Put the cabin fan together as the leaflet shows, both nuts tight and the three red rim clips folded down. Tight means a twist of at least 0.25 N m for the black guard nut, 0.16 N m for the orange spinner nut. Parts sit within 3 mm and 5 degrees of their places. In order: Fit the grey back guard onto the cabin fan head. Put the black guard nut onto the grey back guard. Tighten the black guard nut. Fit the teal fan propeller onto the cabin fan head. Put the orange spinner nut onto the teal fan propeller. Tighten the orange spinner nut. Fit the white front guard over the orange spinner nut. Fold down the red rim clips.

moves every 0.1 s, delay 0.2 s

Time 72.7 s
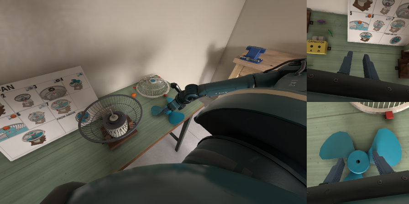C544 R518621364462586535568500573069e599538317 L365562277472584547586500551027e371544182 E462543

hold
hold
hold
hold
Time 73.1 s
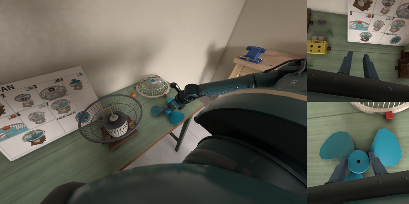C544 R518621364463586535568499573053e599538317 L365562277472584547586500551027e371544182 E462543

hold
R500494500
R500486500
R499477499
R499470498
R496467497
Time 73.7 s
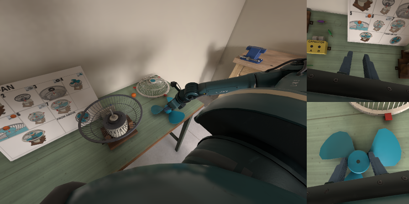C544 R518619364463586535568499573053e600538316 L365562277472584547586500551027e371544182 E462543

R493468496
R490474496
R491481496
R494489497
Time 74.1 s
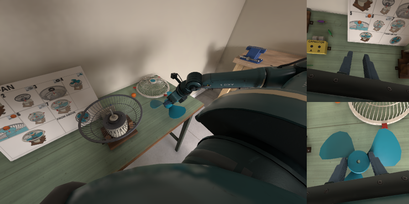C544 R517605363463586535568499573053e602536313 L365562277472584547586500551027e371544182 E462543

hold
hold
hold
hold
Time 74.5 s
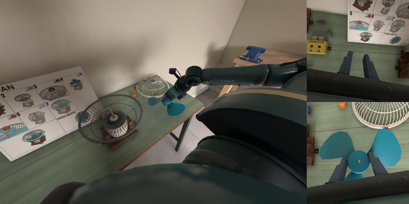C544 R514600362463586535568499573053e602536314 L365562277472584547586500551027e371544182 E462543

hold
R500501500
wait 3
R495490497500501500500
R490479493
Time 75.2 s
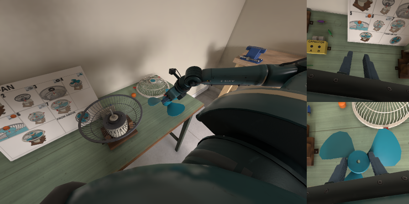C544 R514600362463586535568499573053e602536314 L365562277472584547586500551027e371544182 E462543

R486470489500502500500
R484465486500503500500
R482460485500503501500
R480458484500503500500
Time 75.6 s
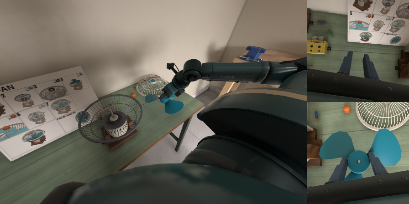C544 R510592359464586536569499572053e601536315 L365562277472584547586500551027e371544182 E462543

R479457483500504500500
R477458482500504500500
R473463479499503500500e464498534 Le499500500
R468470475500503500500
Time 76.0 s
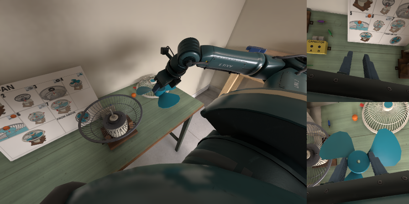C544 R501572352466586538574499568053e595538323 L365562277472584547586500551027e371544182 E462543

R463480472500503500500
R460491469500503500500
R459497469500503501500
R459499468500503501500
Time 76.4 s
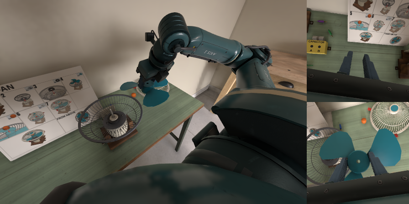C544 R486561341468586540577499564053e576536338 L365561277472584547586500551027e371544182 E462543

R459500468500504500500e433484514
R459500468500503500500e438473505
R460501468500503501500e445463496
R463504470499503501500e449468491
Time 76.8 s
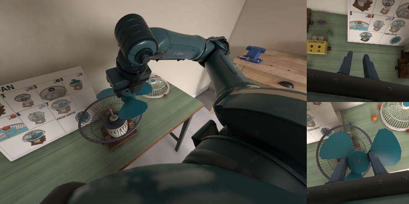C544 R469561327470586542580499560053e547533348 L365562277472584547586500551027e372544182 E462543

R470511476499503500500e457486493
R479519483500502500500e466502495
R489523491500501501500e482508498
R496520497500501501500
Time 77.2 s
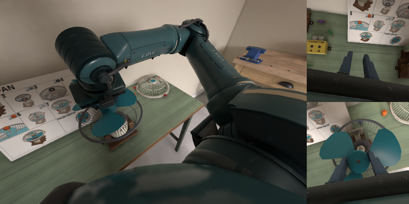C544 R454565316472586543583499556053e524521346 L365562277472584547586500551027e372544182 E462543

R500512499
hold
hold
hold
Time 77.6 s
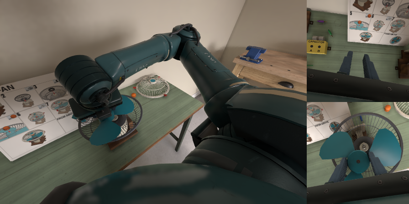C544 R452571314472586544583499555053e519524345 L365562277472584547586500551027e372544182 E462543

hold
R498500508
R497500515
R496500522
R495500525
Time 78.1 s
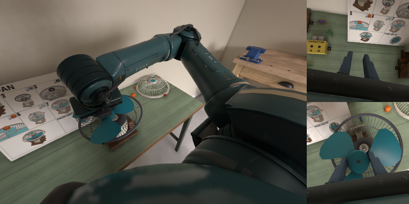C544 R452572316472586544583499555053e520524345 L365562277472584547586500551027e372544182 E462543

R495501524
R496502520
R498504513
R499506506
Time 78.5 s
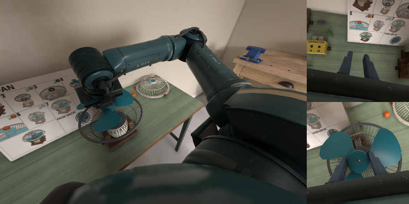C544 R450572326472586543583499555053e525526347 L365562277472584547586500551027e372544182 E462543

R500507501
R500507500
R500507500
R500508500
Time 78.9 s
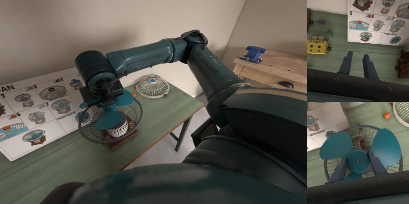C544 R450574329472586543583499555053e527528347 L365562277472584547586500551027e372544182 E462543

R500511500
R499516501
R499518501
R499517501
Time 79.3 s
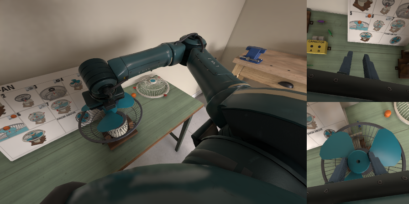C544 R450578329472586543583499555053e527530348 L365562277472584547586500551027e371544182 E462543

R499515501
R499512501
R499508501
R499506501
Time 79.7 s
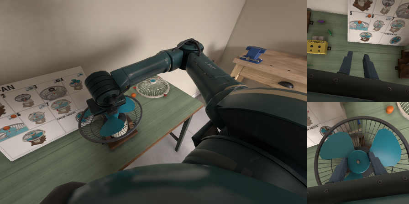C544 R450586329472586543583499555053e526534348 L365562277472584547586500551027e371544182 E462543

hold
hold
R499501501500500500515
hold
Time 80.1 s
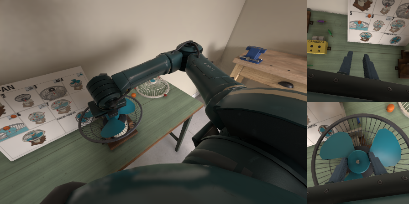C544 R450588329472586543583499555053e526535348 L365562277472584547586500551027e371544182 E462543

hold
hold
R501498500500501500500
R501489500500503500500e498490499
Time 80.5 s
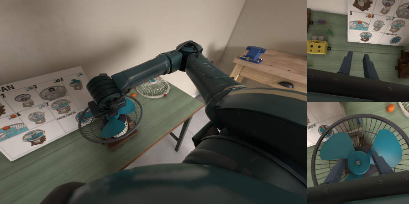C544 R450588329472586544583499555068e526535348 L365562277472584547586500551027e372544182 E462543

R500478502499505500497
R499471511499508499500
R499472523499510499496
R497486537500511500500
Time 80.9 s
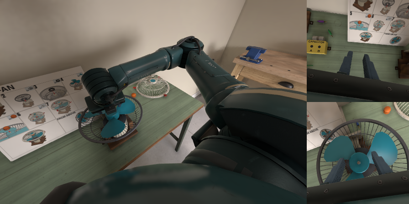C544 R450582330475586544586499550065e526532348 L365562277472584547586500551027e372544182 E462543

R496501548500512500497
R496511552500513500500
R496513552501513500497
R496514551501512500500
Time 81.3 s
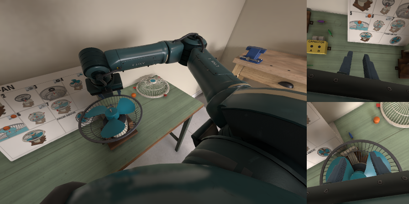C544 R448578347483586547594499535059e527530348 L365562277472584547586500551027e371544182 E462543

R497515551501512500500
R502517551502512500500e497507500
R507518550502512501500e496505500
R512519548502512501500e501507500
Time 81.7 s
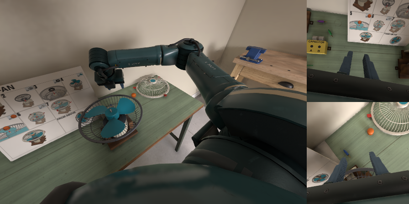C544 R447584369493586551599498516056e526534348 L365562277472584547586500551027e372544182 E462543

R516520547502512501497 Le500500500
R518522544503512501500e500512501
R518525540503512501500
R514529532503511500500
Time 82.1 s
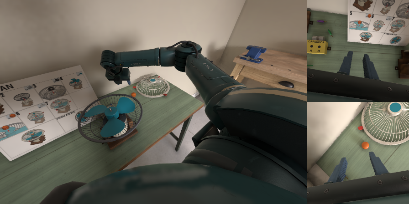C544 R452591387501585553600499501055e526536348 L365561277472584547586500551027e372544182 E462543

R509528523503509500500
R505526513502506501500
R503522507501505501500
R501513503501503500500
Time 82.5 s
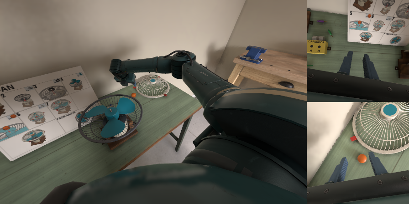C544 R459604402510583555599499483053e523543348 L365562277472584547586500551027e372544182 E462543

hold
hold
hold
R502509501
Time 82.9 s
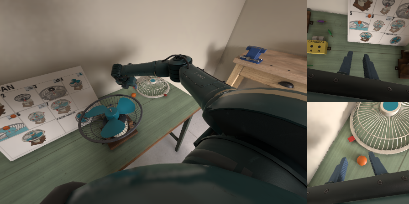C544 R459609403512582556598500480053e521546347 L365562277472584547586500551027e372544182 E462543

R503518502500500499500
R503526502
R502528502
R502526501
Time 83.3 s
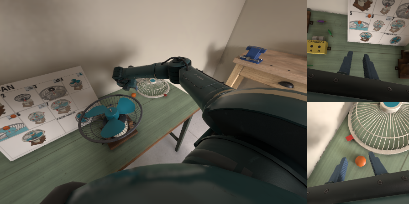C544 R460614404512582556598499480053e521548347 L365561277472584547586500551027e371544182 E462543

R501520500
R500514499500500500500
R500509500
R500504500
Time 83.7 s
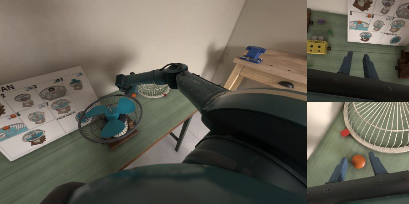C544 R461623404512582556598499480053e519553346 L365562277472584547586500551027e371544182 E462543

R500501500
R500500500500500500466
hold
hold
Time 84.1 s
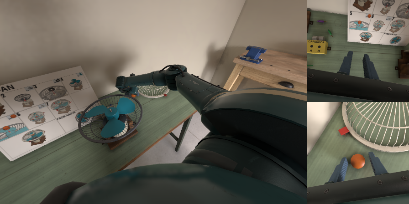C544 R461626404513582556598499480053e519555345 L365562277472584547586500551027e371544182 E462543

hold
hold
hold
R500499500
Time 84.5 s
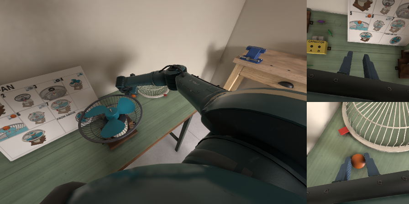C544 R461626404513582556598499480033e518555345 L365562277472584547586500551027e371544182 E462543

R500493500
R500486500
R500477499
R500472498
R499468495
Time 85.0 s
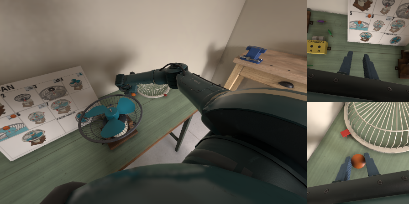C544 R461622404513582556598499480033e519553346 L365562277472584547586500551027e371544182 E462543

R500468492
R499473490
R499481489
R499490493
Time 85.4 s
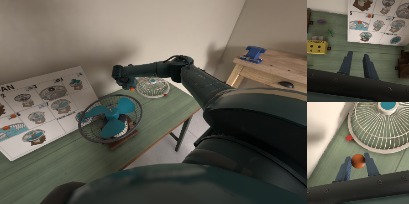C544 R460608401512582556598499480033e523547347 L365562277472584547586500551027e371544182 E462543

hold
hold
hold
R495494493499496500500
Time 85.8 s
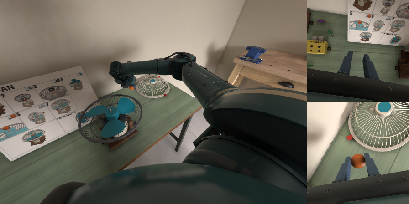C544 R460604399513582556598499479033e524544348 L365562277472584547586500551027e371544182 E462543

R490486484498491499500
R487479476497488499500
R486476471496486500500e507484502
R486474465496483500500
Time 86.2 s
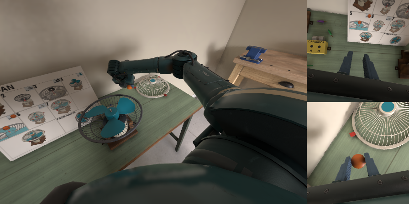C544 R458601396510583555599498486033e524543348 L365562277472584547586500551027e371544182 E462543

R487473461497481500500
R491475457497481499500
R494476455497481499500
R496477454498481500500
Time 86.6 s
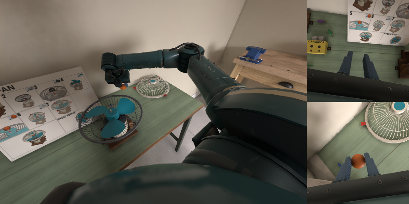C544 R451590379494586551599498514033e528537348 L365562277472584547586500551027e372544181 E462543

R498478454498481501500
R501479454499481501500
R504480454500481501500
R507480454500481501500e511489498
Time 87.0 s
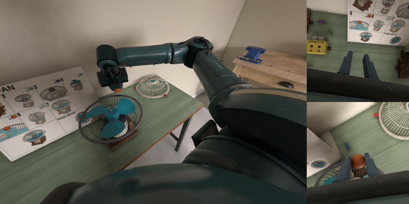C544 R450580359480587545591499542033e534533349 L365562277472584547586500551027e372544181 E462543

R509482453500481501500e512489498
R511484454501482501500e511490498
R511488456502482502500
R509499463502484502500
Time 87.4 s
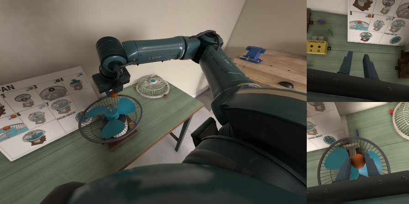C544 R453571339466586539576500565033e539528348 L365562277472584547586500551027e372544182 E462543

R506510471502486502500
R503518484502489501500
R501519494501492501500
R500512499500496501500
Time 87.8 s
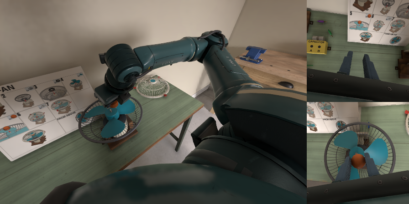C544 R456572324456583533559499581033e543528348 L365562277472584547586500551027e372544182 E462543

hold
hold
hold
R493501504
R487501508
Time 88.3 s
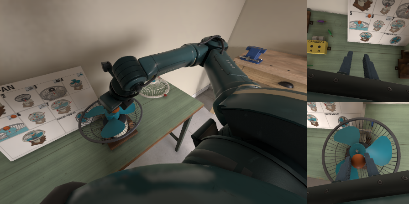C544 R456576324453583531554500584033e545532348 L365562277472584547586500551027e372544182 E462543

R484503509
R485504508
R490505506
R495506503
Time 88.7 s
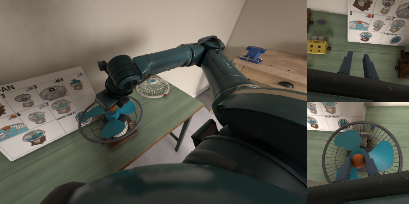C544 R452577326453583531555500584033e542532348 L365562277472584547586500551027e372544182 E462543

R499506501
R500506500
R500506500
R500507500
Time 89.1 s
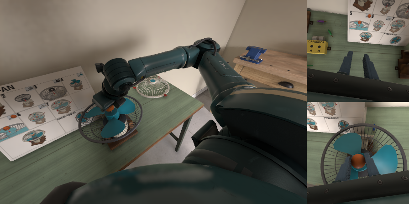C544 R449579328453583531555500584033e540534349 L365562277472584547586500551027e372544182 E462543

R500507500
R500507500e500500500
R500504500
hold
